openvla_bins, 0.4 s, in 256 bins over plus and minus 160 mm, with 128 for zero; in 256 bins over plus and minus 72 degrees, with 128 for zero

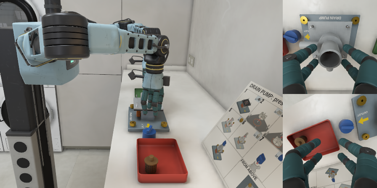R 39 52 747, -3 94 34, 31 -31 90, 36, tips 18 -26 131, 19 26 131, -19 25 131, -19 -26 131. L 33 -38 966, -3 94 34, -4 -34 94, 51, tips 19 34 131, 19 -34 131, -19 -33 131, -19 34 131. Base. Camera 463, 4 -94 -34

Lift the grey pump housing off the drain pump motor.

128 128 128 128 128 128 83 128 128 128 128 128 128 128 128 128 128 128 128 128 128 129 128 127 128 61 128 117 128 128 138 128 128 138 128 128 118 128 128 128 128
